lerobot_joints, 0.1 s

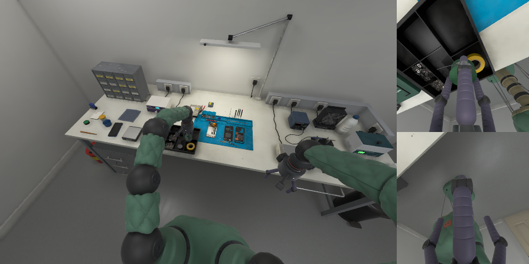R joints 9 -5 17 118 -26 50 8, 378 -290 296, 0 0 -100, 0 -100 0, 102. L joints 5 59 9 57 -24 55 6, 682 220 96, -1 0 -100, -6 -100 0, 51. Torso joints 290. Camera 51 15 956, 62 13 -77, 20 -98 0
{"right_j1.pos": 8.9, "right_j2.pos": -5.1, "right_j3.pos": 16.9, "right_j4.pos": 118.1, "right_j5.pos": -26.2, "right_j6.pos": 49.9, "right_j7.pos": 8.1, "right_grip.pos": 100, "left_j1.pos": 5.0, "left_j2.pos": 59.4, "left_j3.pos": 9.0, "left_j4.pos": 57.1, "left_j5.pos": -24.3, "left_j6.pos": 55.3, "left_j7.pos": 5.7, "left_grip.pos": 50, "t1.pos": 290.3}

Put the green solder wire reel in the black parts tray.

{"right_j1.pos": 8.9, "right_j2.pos": -5.1, "right_j3.pos": 16.9, "right_j4.pos": 118.1, "right_j5.pos": -26.2, "right_j6.pos": 49.9, "right_j7.pos": 8.1, "right_grip.pos": 100, "left_j1.pos": 9.1, "left_j2.pos": 62.5, "left_j3.pos": 7.1, "left_j4.pos": 52.7, "left_j5.pos": -23.8, "left_j6.pos": 56.6, "left_j7.pos": 2.9, "left_grip.pos": 43, "t1.pos": 290.3}
